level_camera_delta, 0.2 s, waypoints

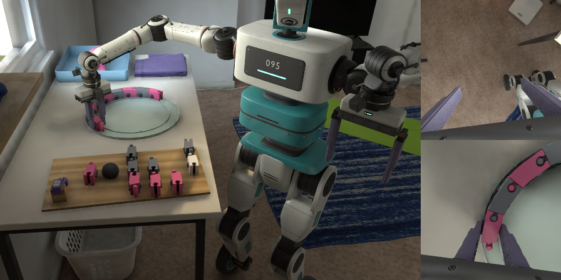R -421 791 1370, 0 100 0, 69 0 72, 38. L 367 545 774, 0 100 0, -78 0 63, 128. Base. Camera 821, 2 53 85, 100 -3 0

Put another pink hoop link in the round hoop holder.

R500502500500500500512 L500500500 B500500500
